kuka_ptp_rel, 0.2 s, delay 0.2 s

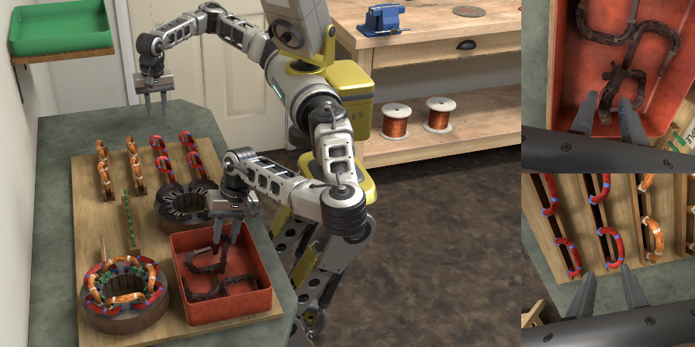R joints 108 64 -102 111 -81 91 -44, 404 -284 172, 0 0 -100, 100 2 0, 32. L joints 81 79 -89 143 72 -81 -24, 314 262 98, 21 0 -98, 98 2 21, 29. Torso joints 398. Base. Camera 509 1409 1028, -20 -81 -54, -97 25 -1

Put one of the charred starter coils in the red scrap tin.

L: PTP_REL {A1 0.86, A2 0.08, A3 0.87, A4 0.16, A5 1.48, A6 -0.89, A7 -0.19}
L: GRIP(32.1)
